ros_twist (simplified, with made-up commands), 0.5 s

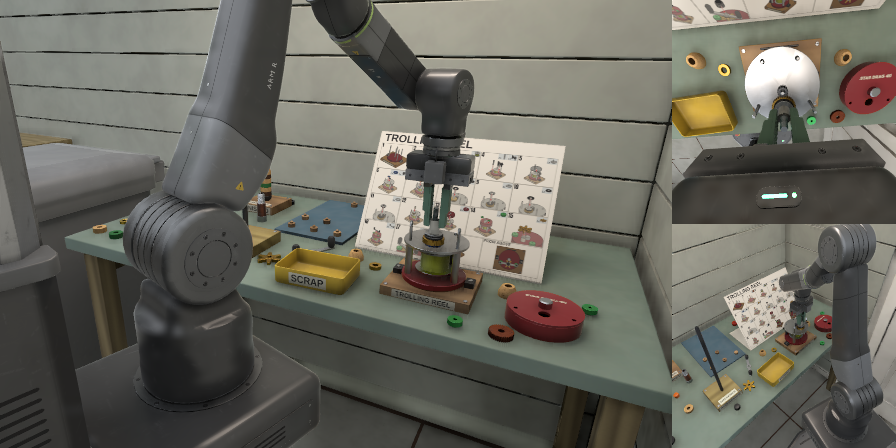R 506 -85 150, 0 -1 -100, 28 -96 1, 17. Base. Camera -208 -483 417, 70 63 -33, 67 -74 2

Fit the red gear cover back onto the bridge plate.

twist: {linear: {x: -0.001, y: 0.000, z: 0.006}, angular: {x: 0.00, y: 0.00, z: 0.00}}
gripper: {position: 0.030}
cmd_vel: {linear: {x: 0.000, y: 0.000}, angular: {z: 0.000}}
